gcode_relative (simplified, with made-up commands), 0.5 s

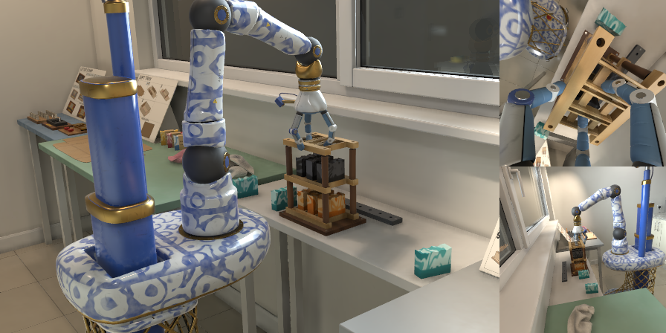R 416 33 232, 2 0 -100, 100 -1 2, 62, tips 0 -37 146, 34 20 146, -36 21 146. Base. Camera -615 -1195 627, 53 80 -27, 82 -57 -5

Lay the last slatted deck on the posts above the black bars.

G91 G1 X-0.1 Y0.2 Z-1.6 A0.0 B0.0 C0.0 S47.6
M100 (thumb) 0.0 -0.7 1.0
